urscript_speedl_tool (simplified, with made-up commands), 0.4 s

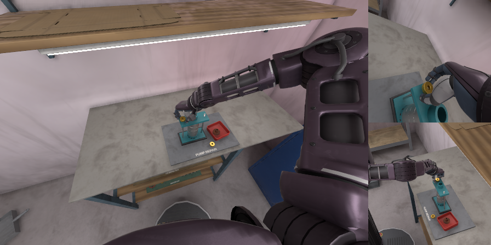R -7 433 364, 1 100 0, -80 1 60, 31, tips 13 18 105, 20 61 105, 5 61 106, -8 34 55, -18 33 50. Base. Head -7 52. Camera 1524, 0 78 62, 100 0 0

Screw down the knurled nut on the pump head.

speedl(in_tool([-0.002, 0.005, 0.002, 0.00, -0.01, -0.82]), a=5)
rq_move(157)
set_thumb([0.000, 0.000, 0.000])
set_index([0.000, 0.000, 0.000])
set_middle([0.000, 0.000, 0.000])
set_ring([0.000, 0.000, 0.000])
set_little([0.000, 0.000, 0.000])
set_base([0.000, 0.000, 0.000])
set_head([0.00, 0.00])
